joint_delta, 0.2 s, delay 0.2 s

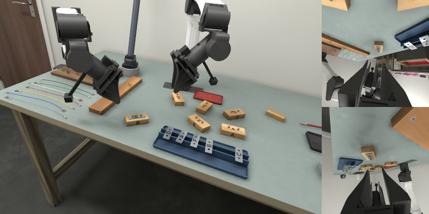R joints 37 60 27 83 42 -82, 417 95 90, -36 66 -66, -84 -53 -8, 32. L joints -15 -5 112 68 45 -83, 337 281 129, 25 -66 -71, 94 34 0, 36. Camera 928 322 420, -84 -12 -54, -20 98 9

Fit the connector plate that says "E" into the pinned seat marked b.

R493478525508500490499
